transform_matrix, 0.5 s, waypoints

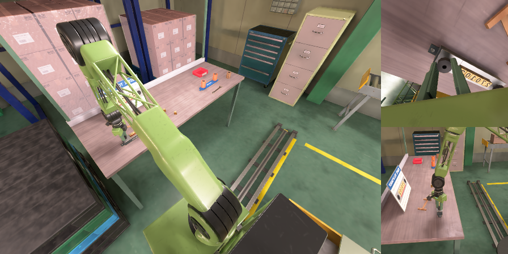R 820 97 48, 0 0 -100, 79 -62 0, 28. Base. Camera 2 145 886, 53 -42 -73, -62 -78 0
matrix: 0.617 0.787 -0.003 0.820 0.787 -0.617 0.002 0.097 0.000 -0.004 -1.000 0.048; gripper: 0.028
base: 0.000 0.000 0.000

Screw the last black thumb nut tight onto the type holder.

matrix: 0.953 0.302 -0.001 0.820 0.302 -0.953 0.003 0.097 0.000 -0.004 -1.000 0.046; gripper: 0.018
